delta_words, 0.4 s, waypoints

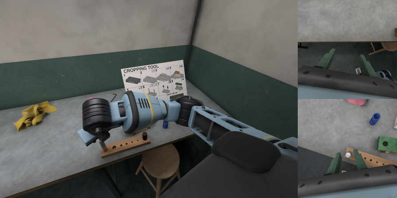R -203 411 265, -32 90 28, 67 1 74, 35. L -469 400 43, -5 89 46, 99 0 10, 68. Base. Head -32 39. Camera 546, 0 63 78, 100 0 0

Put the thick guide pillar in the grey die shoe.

R left 1 down 62 near 1 tipaway 0 L right 0 B500500500
